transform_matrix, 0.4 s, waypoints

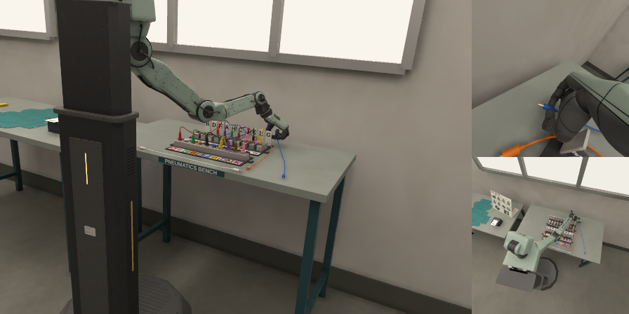R 774 -412 887, 23 5 -97, 24 -97 1, 0, tips 22 41 128, 25 66 130, 8 52 80, -13 49 71. Base. Camera -1117 -837 1400, 90 31 -31, 34 -94 7
matrix: 0.941 0.243 0.235 0.774 0.237 -0.970 0.053 -0.412 0.240 0.006 -0.971 0.887; gripper: 0.000; thumb: 0.022 0.041 0.128; index: 0.025 0.066 0.130; middle: 0.008 0.052 0.080; ring: -0.013 0.049 0.071
base: 0.000 0.000 0.000

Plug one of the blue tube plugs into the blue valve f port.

matrix: 0.902 0.394 0.177 0.762 0.411 -0.909 -0.067 -0.421 0.134 0.133 -0.982 0.952; thumb: 0.024 0.049 0.125; index: 0.026 0.059 0.127; middle: 0.008 0.053 0.077; ring: -0.013 0.050 0.067
